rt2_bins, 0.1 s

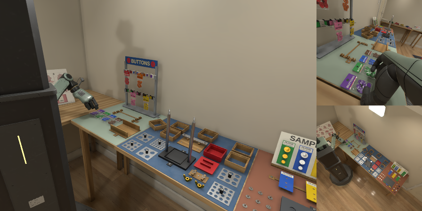R 373 -422 53, 9 -37 -92, -97 -25 0, 33, tips 20 20 133, 21 93 134, 8 53 90, -13 49 80. Base. Camera -827 -32 552, 72 -60 -36, -63 -78 4

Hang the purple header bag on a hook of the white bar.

0 129 129 128 128 128 128 182 128 128 128 128 128 128 128 128 128 128 128 128 128 128 128
